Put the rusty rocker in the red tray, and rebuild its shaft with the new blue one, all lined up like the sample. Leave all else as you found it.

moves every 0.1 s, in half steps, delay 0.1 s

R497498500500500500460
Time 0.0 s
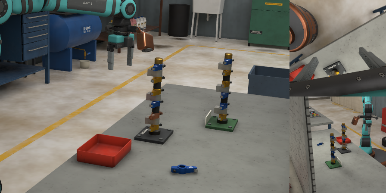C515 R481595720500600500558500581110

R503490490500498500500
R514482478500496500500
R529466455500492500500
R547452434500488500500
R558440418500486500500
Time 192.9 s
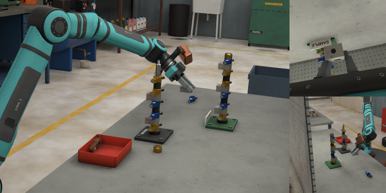C515 R557619743573564476532499595032

R457426412
R457426412
R454426412
R454424412
R454426412
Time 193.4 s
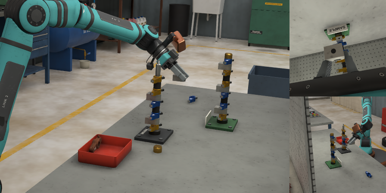C515 R547602723573564476532499595032

R454426412
R455426413
R455426411
R455426411
R453426412
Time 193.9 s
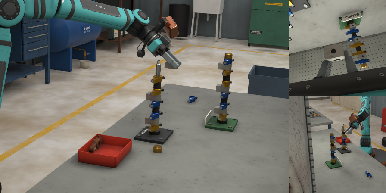C515 R537585702573564476532500595032

R453432410
R451442406
R449456404
R451466406
R458482423
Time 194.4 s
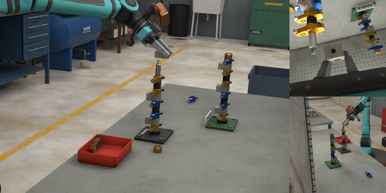C515 R526572680573564476532499595032

R469490442
R483496469
hold
hold
hold
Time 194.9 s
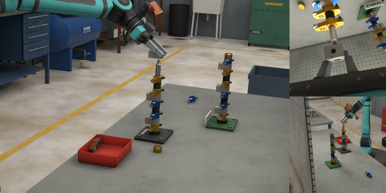C515 R521571670573564476532500595032

hold
R497506501500498500500
R497518501
R497522501
R497520501
R496514499
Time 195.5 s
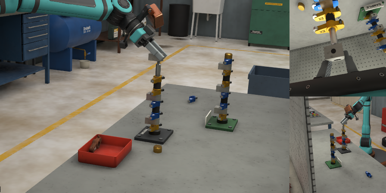C515 R521574670573564476531500595032

R496510499
R496506499
R497506501
R498508499
R498514499
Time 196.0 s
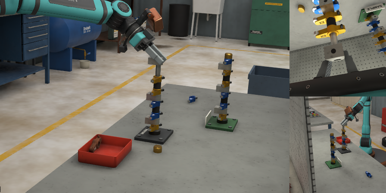C515 R521577670573564476531500595032

R497526501
R497540501
R497542501
R496536499
R496522499
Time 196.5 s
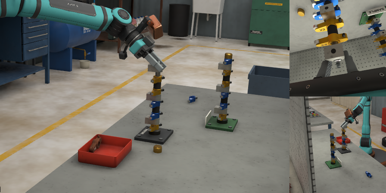C515 R521584670573564476531500595032

hold
hold
hold
R498498499500500500526
hold
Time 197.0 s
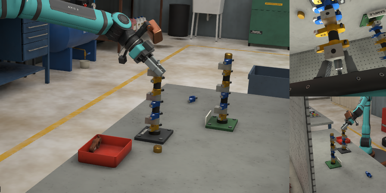C515 R521588670573564476531500595032

hold
hold
R489490502
R477478506
R459458513
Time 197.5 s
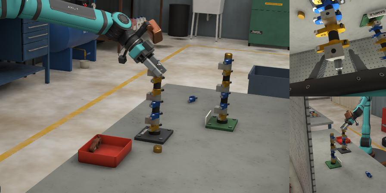C515 R520587671573564476531500595058

R444436517
R452426530500500500540
R481430552500500500540
R514450578500500500540
R534474599500500500520
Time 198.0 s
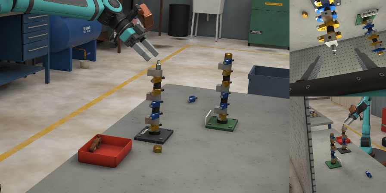C515 R513573678573564476531500595096

R539490612
R540496615
R539496617
R537498615
R539498616
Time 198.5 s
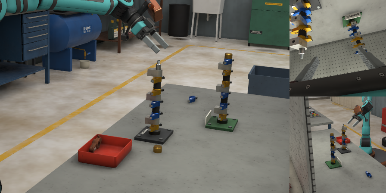C515 R522571705572565476531500595105

R539498616
R540496615
R538496614
R538498614
R537498615
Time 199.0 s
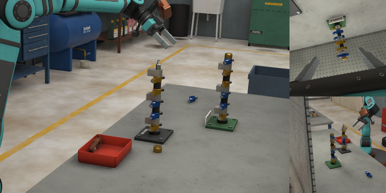C515 R532571732572565476532500595105

R539498616
R540496615
R538496614
R539496614
R539496614
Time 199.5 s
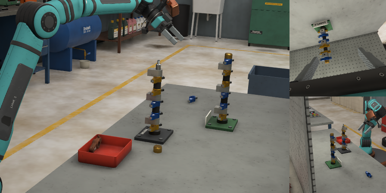C515 R542571759572565476532500595105

R539498616
R539502614
R538508611
R535524604
R532548595
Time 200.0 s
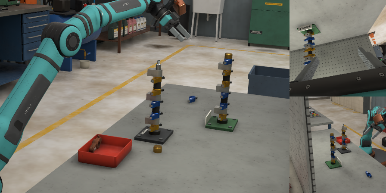C515 R551572786572565476531500595105

R526576576
R518596551
R510608528
R501616513
R498620503
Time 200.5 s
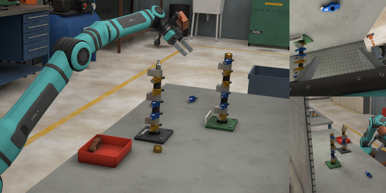C515 R557593800573564476531500595105

R497622501
R497618501
R497614501
R496600499
R497578498
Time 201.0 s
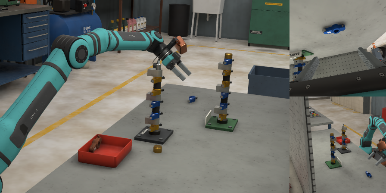C515 R557622801573564476531500595105

R497550498
R498522499
hold
hold
hold
hold
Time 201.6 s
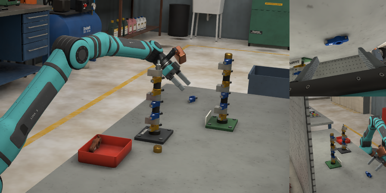C515 R557631801573564476531500595105

R507512497
R517530493
R530552489
R536560486
R531554487
R523538492
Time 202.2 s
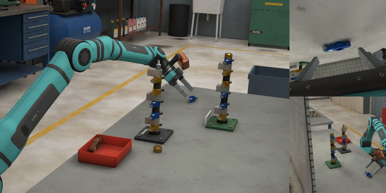C515 R562640799573564476531500595105

R508516496
hold
R498498499
R498496499500500500460
R498496499500500500460
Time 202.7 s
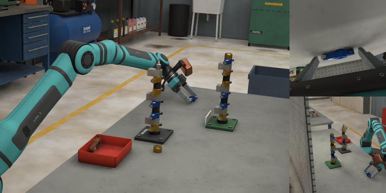C515 R565645798573564476531500595105

R497496501500500500460
R497496501500500500460
R497496501500500500490
R498496499500500500490
R498496499500500500490
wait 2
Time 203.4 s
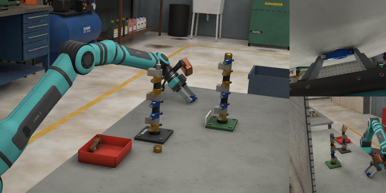C515 R565645798572565476531500595082

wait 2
R497478498
R495456494
R487430477
R477416452
R465416427
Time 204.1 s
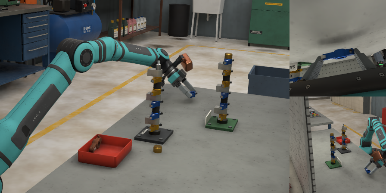C515 R564637795572565476531500595082

R458424410
R455434400
R456436399
R453436399
R453436399
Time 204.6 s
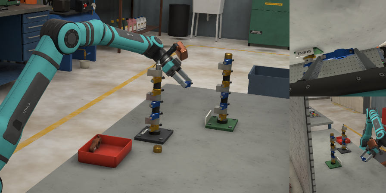C515 R555621774573564476531500595082

R453436399
R453436399
R453436399
R453436399
R453436399
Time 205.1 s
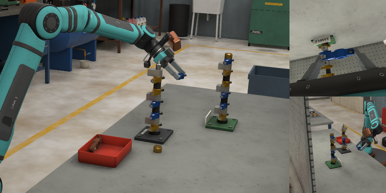C515 R544606750573565476531500595082

R453436399
R453436399
R453436399
R453436399
R453436399
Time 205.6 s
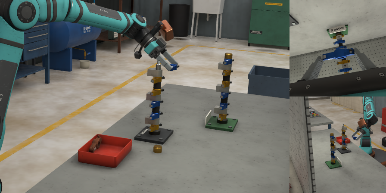C515 R534592726573565476531500595082

R453438399
R453438399
R457440397
R458442395498502499500
R462450391
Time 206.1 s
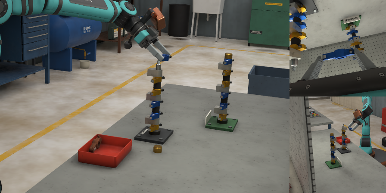C515 R524578702573565476531500595082

R466460387
R474470383
R481478387
R486488408
R489494434
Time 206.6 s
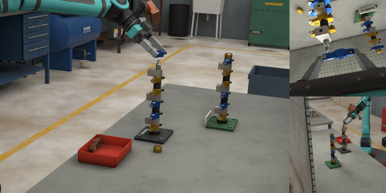C515 R518571676573564476532500595082

R493496464
hold
hold
hold
R498508499
R498518499
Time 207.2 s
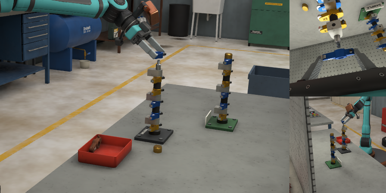C515 R517571670573564475532500595082

R498524499
R497520501
R497514501
R497510501
R497508498
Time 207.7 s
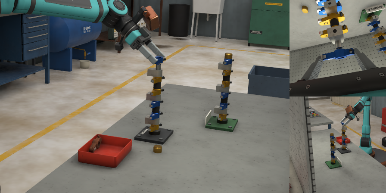C515 R517576670573564475532500595082

R497508498
R496508499
R497510501
R497516501
R497518501
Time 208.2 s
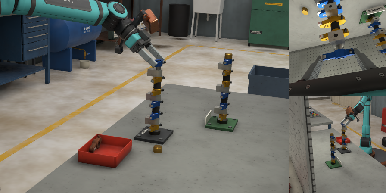C515 R517579670573564475532500595082

R496514499
hold
hold
hold
R498498499500500500523
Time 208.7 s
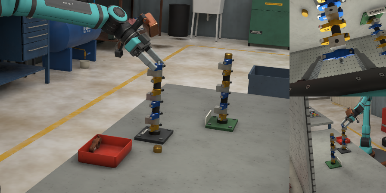C515 R517581670573564475532500595082

hold
hold
hold
R489490502
R476478508
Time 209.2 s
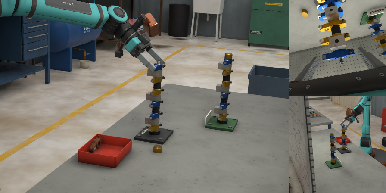C515 R517582669573564475532500595105

R462462503503496507500
R454448490506486519500
R465452466509476533460
R490468442510468546460
R514488422509462553461
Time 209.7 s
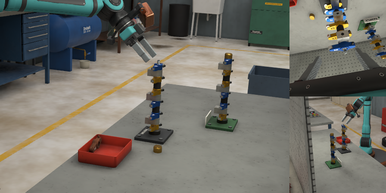C515 R510573666565575485522501598080

R526496410507456559500
R527508406503454561500
R524534409497454562500
R519562416496460555500
R513592437495470542500
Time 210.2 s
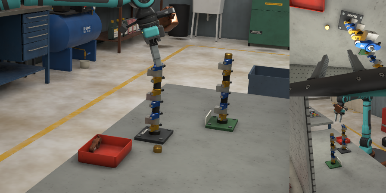C515 R516576646524597503487500599051

R507612458494480527500
R502622474495488515500
R499626482496494509500
R500626485497496507500
R501626487497494507500
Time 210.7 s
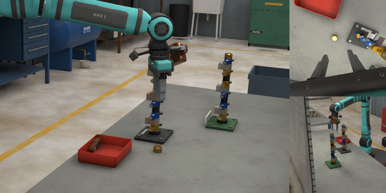C515 R518604637506600502474500597051

R501620487497494507500
R500610487498496506500
R501588490499496504500
R500560494
R497530497499498502500
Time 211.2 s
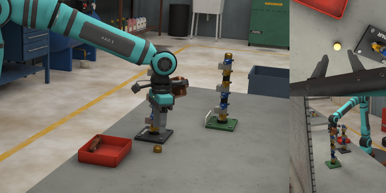C515 R519630634501600500470500595051

hold
hold
hold
hold
R500512500
R500532500
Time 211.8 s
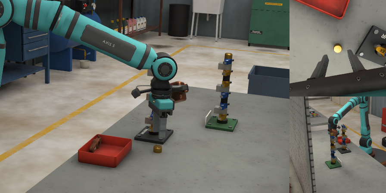C515 R519632634500600500469500595051

R498554499
R497564501
R497558501
R498544499
R496522499
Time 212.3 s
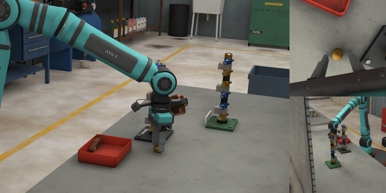C515 R519645634500600500469500595051

hold
hold
R498496499500500500460
R498496499500500500460
R498496499500500500460
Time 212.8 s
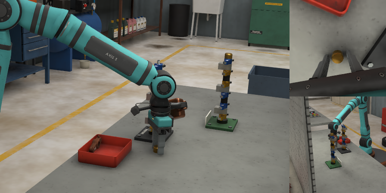C515 R519647634500600500469500595035

R498498499500500500472
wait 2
R498478499
R498454499
R497420503
R498394506501498498500
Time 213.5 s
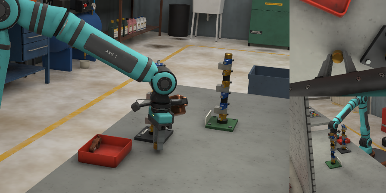C515 R519642634500600500469500595028

R498378508500496500500
R498372508500494500500
R497370509500494500500
R497370509500494500500
R498370512500494500500
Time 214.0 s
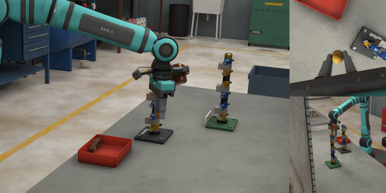C515 R519614636500600500466500594028

R498372512500492500500
R497374520500488500500
R495378528500482500500
R493392547500472500500
R494412561500464500500
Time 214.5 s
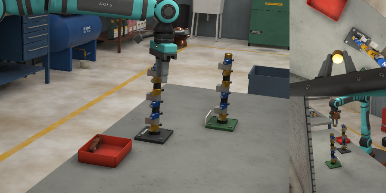C515 R518585641500600500456500590028

R494438571500458500500
R494458574500458500500
R493474576500456500500
R493484575500458500500
R492492572501458501500
